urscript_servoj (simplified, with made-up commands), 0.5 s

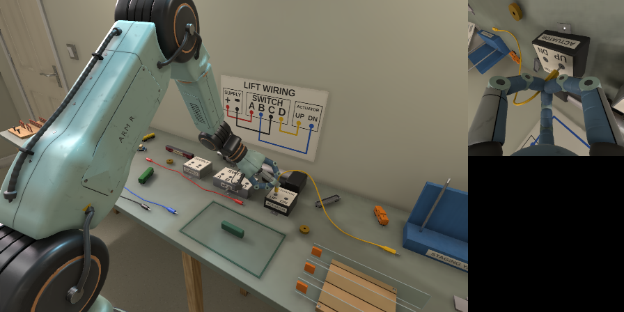R joints -11 36 106 -80 51 24, 550 -79 940, 35 -69 -63, 68 65 -34, 0, tips 0 -9 133, 5 3 130, -8 6 133. Torso joints 284. Base. Camera -55 -287 1391, 74 45 -49, 53 -85 2
servoj([-0.1928, 0.6291, 1.8440, -1.3894, 0.8825, 0.4104])
rq_move(254)
set_thumb([0.000, -0.009, 0.133])
set_index([0.005, 0.003, 0.130])
set_middle([-0.008, 0.006, 0.133])
set_torso([0.284])
set_base([0.000, 0.000, 0.0000])

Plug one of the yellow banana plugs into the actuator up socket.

servoj([-0.1921, 0.6455, 1.8402, -1.4009, 0.8793, 0.4267])
rq_move(255)
set_thumb([0.000, 0.001, 0.125])
set_index([-0.004, -0.003, 0.123])
set_middle([0.005, -0.003, 0.122])
